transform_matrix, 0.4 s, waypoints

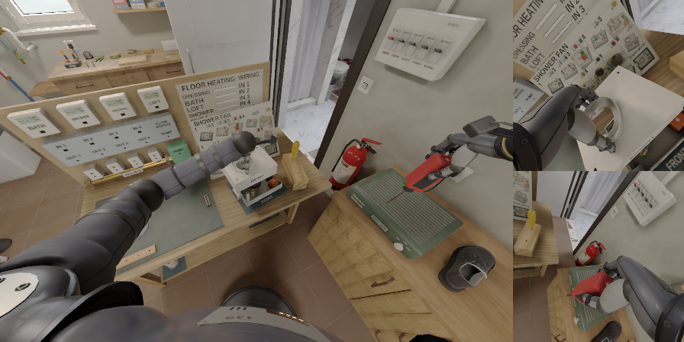R 469 -400 389, 0 0 -100, 99 -15 0, 35, tips 27 22 124, 20 73 126, 3 71 125, -13 63 121, -28 67 109. L 618 134 177, -1 0 -100, -90 -43 0, 93, tips 14 8 124, 21 -99 125, 4 -102 125, -12 -96 122, -27 -96 107. Base. Head 8 50. Camera 127 10 718, 64 9 -77, 14 -99 0
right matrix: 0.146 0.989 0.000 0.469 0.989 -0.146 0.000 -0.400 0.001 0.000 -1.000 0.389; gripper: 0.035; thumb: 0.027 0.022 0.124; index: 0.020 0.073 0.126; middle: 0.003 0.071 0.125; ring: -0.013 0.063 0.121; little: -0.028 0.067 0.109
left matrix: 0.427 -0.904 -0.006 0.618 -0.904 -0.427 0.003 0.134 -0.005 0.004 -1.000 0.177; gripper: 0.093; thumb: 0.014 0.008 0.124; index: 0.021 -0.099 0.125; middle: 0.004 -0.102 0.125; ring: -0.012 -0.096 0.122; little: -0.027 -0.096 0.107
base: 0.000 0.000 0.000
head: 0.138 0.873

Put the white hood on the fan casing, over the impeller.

right matrix: 0.146 0.989 0.001 0.468 0.989 -0.146 0.001 -0.400 0.001 0.001 -1.000 0.390; gripper: 0.020; thumb: 0.025 0.038 0.121; index: 0.020 0.061 0.124; middle: 0.003 0.068 0.124; ring: -0.012 0.062 0.120
left matrix: 0.427 -0.904 0.011 0.607 -0.904 -0.427 -0.002 0.101 0.007 -0.009 -1.000 0.182; gripper: 0.078; thumb: 0.015 -0.030 0.126; index: 0.019 -0.071 0.126; middle: 0.005 -0.097 0.126; ring: -0.011 -0.090 0.123; little: -0.028 -0.098 0.105
